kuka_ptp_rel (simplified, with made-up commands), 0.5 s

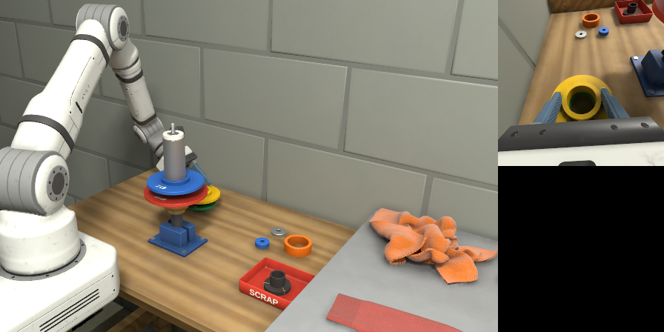R joints -21 49 102 -55 66 -30, 568 21 61, 3 -79 -61, -100 -3 0, 66. Torso joints 402. Camera -396 -773 643, 77 50 -38, 55 -83 2

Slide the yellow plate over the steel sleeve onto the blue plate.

PTP_REL {A1 0.16, A2 -9.47, A3 0.63, A4 4.13, A5 6.41, A6 -6.55}
GRIP(56.5)
